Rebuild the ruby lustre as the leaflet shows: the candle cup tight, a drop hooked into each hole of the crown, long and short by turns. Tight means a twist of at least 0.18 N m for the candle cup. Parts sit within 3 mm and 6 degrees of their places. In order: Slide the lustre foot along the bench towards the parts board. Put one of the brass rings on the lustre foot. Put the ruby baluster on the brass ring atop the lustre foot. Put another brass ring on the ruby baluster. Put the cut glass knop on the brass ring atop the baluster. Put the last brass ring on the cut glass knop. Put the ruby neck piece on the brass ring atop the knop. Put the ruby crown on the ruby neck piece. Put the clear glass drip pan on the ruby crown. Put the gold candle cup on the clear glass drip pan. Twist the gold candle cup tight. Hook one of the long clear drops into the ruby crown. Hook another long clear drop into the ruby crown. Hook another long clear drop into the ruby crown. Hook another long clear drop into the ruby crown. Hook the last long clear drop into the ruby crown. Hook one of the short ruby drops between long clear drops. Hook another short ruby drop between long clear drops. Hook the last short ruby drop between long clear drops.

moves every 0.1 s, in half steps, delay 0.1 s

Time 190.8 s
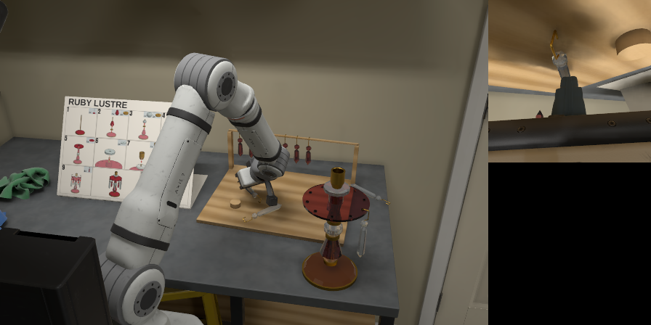C529 R496685553470570564410501457000e478572461

R510484481
R520484471498500501530
R524490467
R523494471500500500500
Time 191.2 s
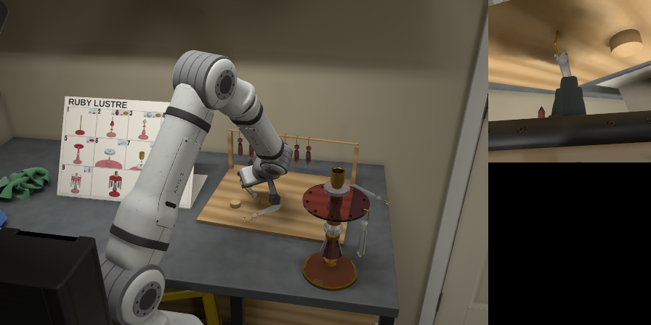C529 R499682548469571564410500457006e478570458

R513496481
hold
hold
hold
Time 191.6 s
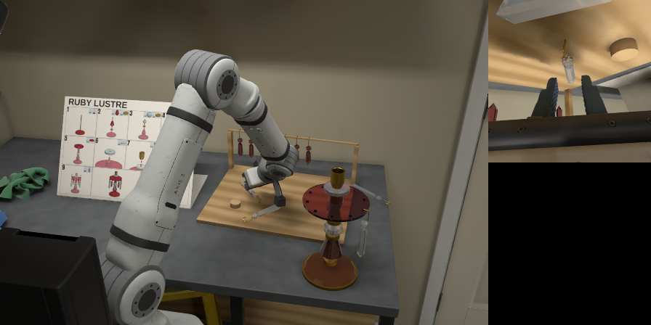C529 R501681546470571564410500457030e479569456

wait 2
R495512507
R491522518500498500500
R488528523
R489526522
